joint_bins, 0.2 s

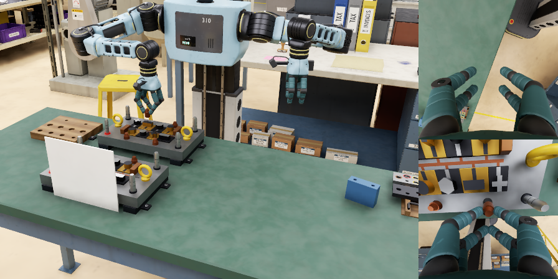R joints 70 45 -84 131 -107 93 -2, 327 -107 98, 1 0 -100, -4 -100 0, 14, tips 19 -15 130, 19 16 131, -19 6 128, -19 -6 128. L joints 117 107 -101 128 -87 106 -140, 308 423 218, 0 1 -100, -95 -30 0, 38, tips 19 27 131, 19 -27 131, -19 -27 131, -19 28 131. Torso joints 744. Base. Camera 1655 651 717, -84 -33 -44, -37 93 1

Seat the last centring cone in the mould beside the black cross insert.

128 128 128 127 128 127 125 1 128 128 128 128 128 128 128 128 128 128 128 128 128 128 128 128 128 128 128 88 128 128 128 128 128 128 128 128 128 128 128 128 128 128 128 128
